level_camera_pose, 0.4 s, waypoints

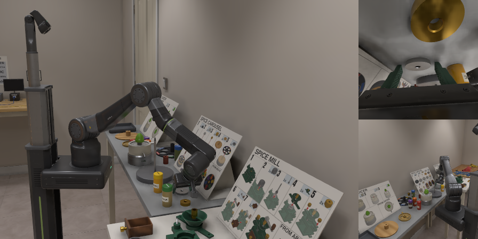R 23 625 1374, -22 74 63, -95 0 -32, 72. Camera 641, 0 22 97, 100 -2 0
R506656593478574563405500468072

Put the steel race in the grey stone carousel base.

R506656593478574564405500468044
